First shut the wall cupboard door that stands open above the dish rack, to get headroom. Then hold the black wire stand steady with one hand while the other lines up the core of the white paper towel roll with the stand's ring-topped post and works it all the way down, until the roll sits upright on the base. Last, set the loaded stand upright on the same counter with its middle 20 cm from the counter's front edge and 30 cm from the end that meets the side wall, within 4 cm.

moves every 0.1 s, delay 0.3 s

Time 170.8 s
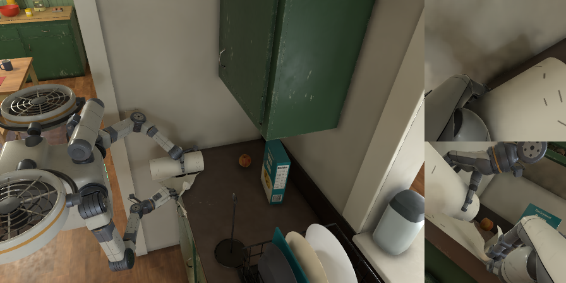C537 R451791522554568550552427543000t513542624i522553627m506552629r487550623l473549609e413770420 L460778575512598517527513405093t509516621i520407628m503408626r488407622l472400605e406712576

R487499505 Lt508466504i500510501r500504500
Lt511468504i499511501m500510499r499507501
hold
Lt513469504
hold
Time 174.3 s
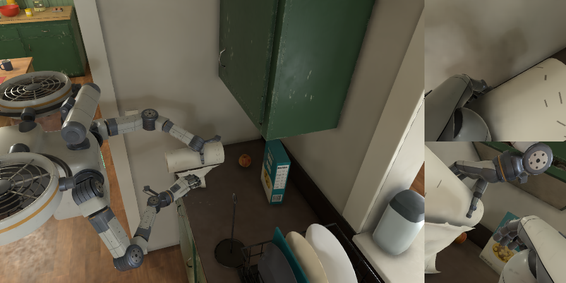C537 R477760505551568553552427545074t515502624i521591625m504591625r488591621l473593608e429741402 L489747555513597520528516405088t510511623i521407626m504408625r488407621l472400605e430693550

hold
hold
hold
hold
R500500500500499500500 Lt498468504i500518501
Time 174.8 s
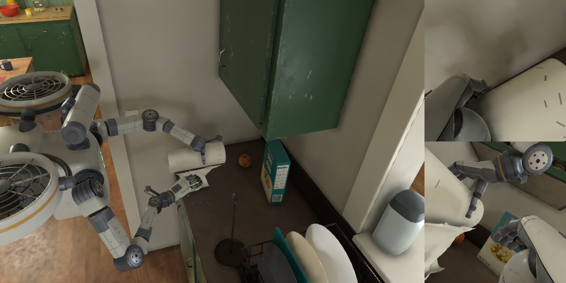C537 R478759505551568553552427544074t515502624i521591625m504591625r488591621l473593608e429741401 L489747554513597520528516405088t509511623i521407626m504407625r488407621l472400605e430693550

L500500500499500501500
R500500500
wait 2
Lt497469504i500518500
R500500499 L500498499500501500500
R501501493498501502500 L501495495499502498500e500494502
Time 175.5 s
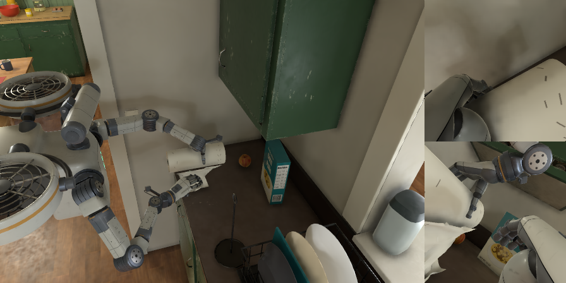C537 R478759505550568553551427545074t515502624i521591625m504591625r488591621l473593608e429740401 L489747555512597519528515405088t509511623i521407627m504408625r488407621l472400605e430693550

R502503485494502505500 L503490490498504495500e497491506
R504505477491502508500 L505486484496506492500e496491509
R505506470489502511500e506485489 L507481480494508490500e494490511
R505507467488502512500e514468478 L507480477493510489500t499470504e494491511
R505507466488501512500 L507478475493510488500
R508506464487502512500 L508478475493510487500
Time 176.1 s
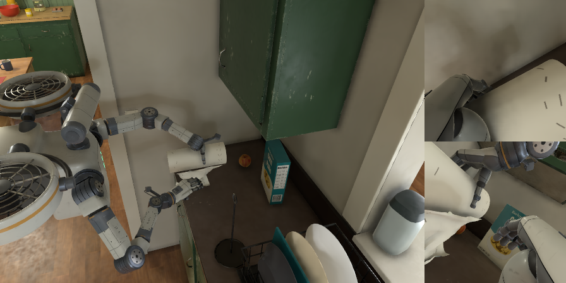C537 R479761497545577545559436550074t515502624i521591625m504591625r488591621l473593608e431734395 L492743549522596514521509403088t508511623i521407626m504408625r488407621l472400605e429689553

R505507466487502513500 L508480475493510487500
R505506464487502513500 L509478475493510487500
R505507464487502513500 L509478475493510487500
R505508463487502512500 L508479475493511487500t501471504i499518500e496493505
R505508462488502513500 L508480475493511488500
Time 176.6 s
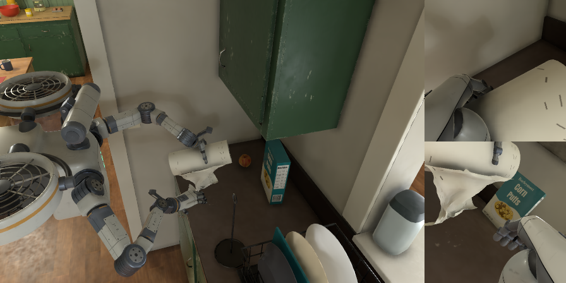C537 R482765477527593523573464559074t515502624i521591625m504591625r488591621l473593608e437716385 L497731535545589495503493400088t508511623i521407626m504408625r489407621l472400605e426686557

R505507461488502514500 L507479477493510488500
R505506459488502514500 L507478478492510487500
R505507458489501514500 L504478480493510487500
R505507456489501514500 L501476482493510487500
R505506455489501514500 L499475484493510487500
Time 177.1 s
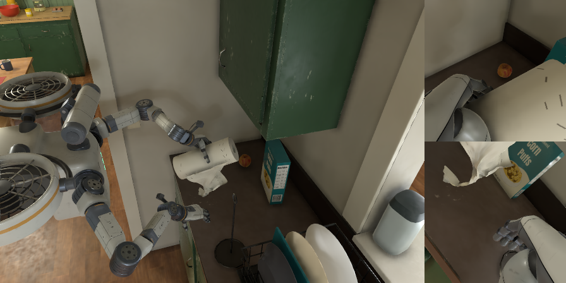C537 R484769455504600500580496560074t515502624i521591625m504591625r488591621l473593608e435706379 L502720521562574474481482404088t508512622i521408626m504408626r488407621l472400605e423685560

R505506455490500515500e500491498 L499475485493511487500e491499512
R505505455491499515500 L499475485493511488500e492499509
R505505456491499514500 L499475485493510488500e492500509
R504504465493500511500 L499476484493510487500t502470505r500506501
R503502476495500508500 L499475484493510487500
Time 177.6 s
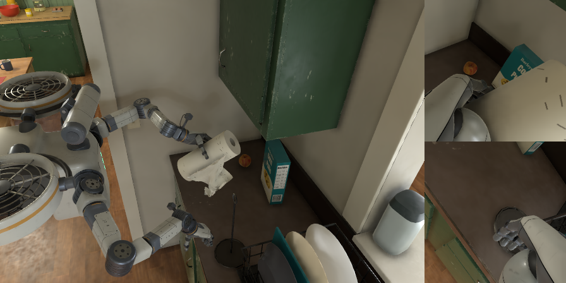C537 R485772433480597483578526557074t515502624i521591625m504591625r488591621l473593608e434701377 L503708511570555454460478411088t508512622i521408626m504408626r488407621l472400605e420685565

R502501487 L499476485493511487500
R500501496499500501500 L499476485493511487500e498516504
L499476484493510488500e500524500
L500475485493510488500e502523497
L501475485492510487500e502522496
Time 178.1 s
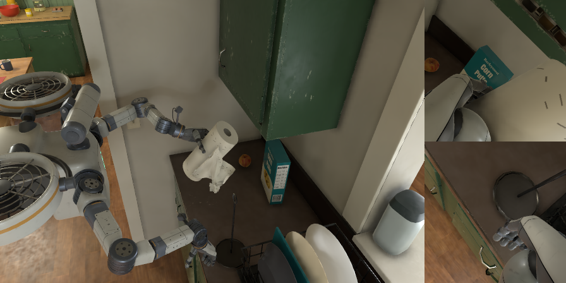C537 R487773416464589473572545553074t515502624i521591625m504591625r488591621l473593608e435701378 L503692501569529433436480426089t509512622i520408626m504408626r488408622l472400605e417689569

L501476485492510487500e503520494
L500475484493510487500
R500500500 L500476484493510487500
L501477485493509488500e507516488
L501480487494508489500e507517487
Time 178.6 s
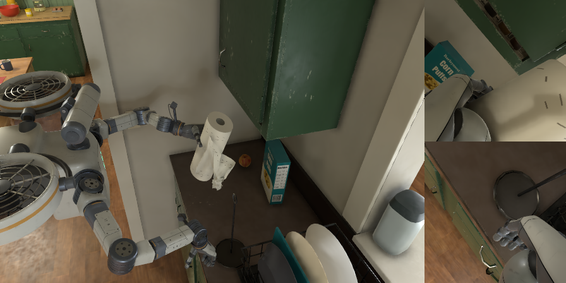C537 R486773416463589473572546553074t515502624i521591625m504591625r488591621l473593608e435701378 L503679493559506420421487441089t509512622i520408626m503408626r488408622l472400605e418699567

L500484490495506492500e505510491
L500488493497505494500
L500494496498503497500
L500498498
hold
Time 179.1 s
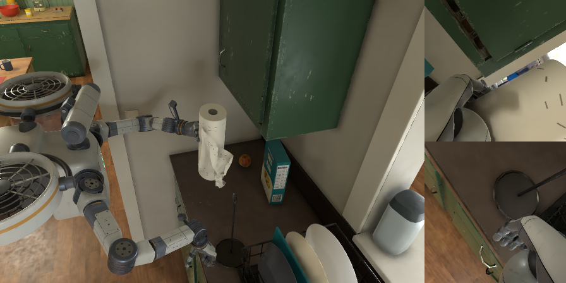C537 R487773416463589473572546553074t515502624i521591625m504591625r488591621l473593608e436701378 L503667485545486412411499455089t509512622i520408626m503408626r488408622l472400605e421705562

hold
hold
Rt513506501i501507499m500503500r500501500 L500500500500500499500
Rt542531496i502521495m500514500r499509500l499502499 Li500518500m501514499r500504500
Rt556557480i504537484m500535496r498524496l496510496
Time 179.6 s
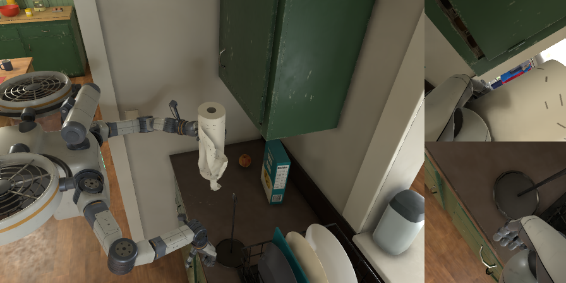C537 R486773416463589473572545553074t515502624i521591625m504591625r488591621l473593608e435701378 L502666484542483411410500457089t509512622i520408626m503408626r488408622l472400605e421706561

Rt541575461i505538479m500551483r496543484l491521487
Rt499575453i504526483m500542481r496538482l489527480
Rt483550467i502511492m500526482l491521483
Rt488522483i501508492m500511490r498510491
Rt493507494r499507493
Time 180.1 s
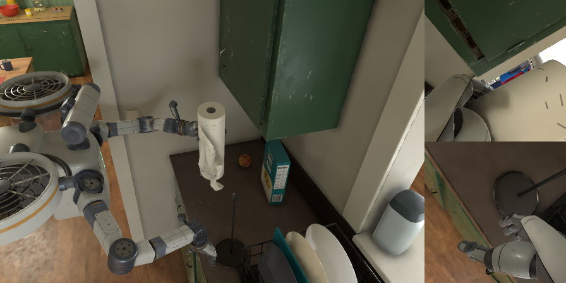C537 R486773416463589473572546553052t576567598i525632608m504636617r485626613l467605602e435701378 L502666484542483411410501457089t509512622i521408626m504408626r488407622l472400605e421706561

Rt496502500l500500499
Ri500502498l500500499
Rl500499500
R500501500l499504495 L500498500
R501507500t501500500 L502491497
